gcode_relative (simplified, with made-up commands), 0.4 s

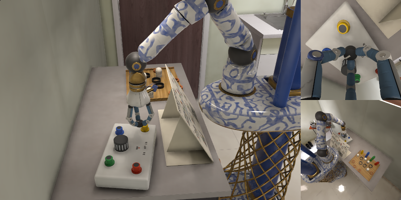R 501 164 933, 1 0 -100, -20 98 0, 23, tips 0 -21 144, 17 10 143, -15 9 143. Base. Camera 494 1039 1552, -4 -86 -51, -100 6 -3

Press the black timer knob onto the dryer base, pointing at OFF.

G91 G1 X-14.0 Y60.3 Z-21.7 A-0.1 B-0.1 C2.0 S7.9
M100 (middle) -0.6 0.2 1.1
